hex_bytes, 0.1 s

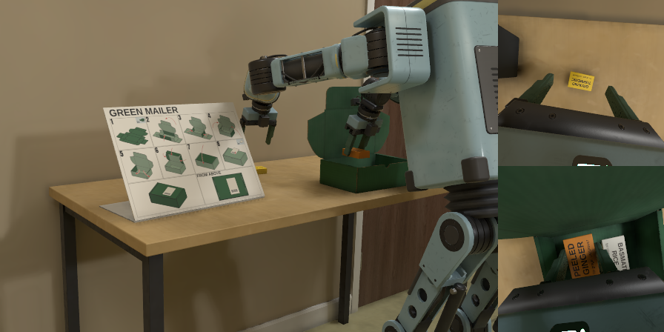R 344 269 1759, -21 92 32, 82 -1 57, 49. L 22 263 1901, -16 93 33, 90 1 43, 98. Base. Camera 379, 0 18 98, 100 -1 0

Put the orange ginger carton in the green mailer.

7A97FB8D78008008009578008008008008008001BA800800800
